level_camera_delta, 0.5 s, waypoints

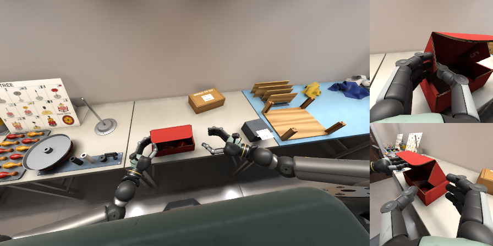R 114 518 312, -87 16 47, 47 -7 88, 59, tips 0 -39 145, 23 38 146, 0 38 147, -23 38 147. L -172 552 316, 28 -5 96, 96 2 -28, 0, tips 0 11 145, 23 -6 146, 0 -7 147, -23 -8 147. Base. Head -9 52. Camera 666, 0 78 62, 100 0 0

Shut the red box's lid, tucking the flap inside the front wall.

R497473517541443462521t500489500i500509500m500510500r500509500 L501502500499500500501t500488494i500502500m500508497r500505498 B500500500 E501500
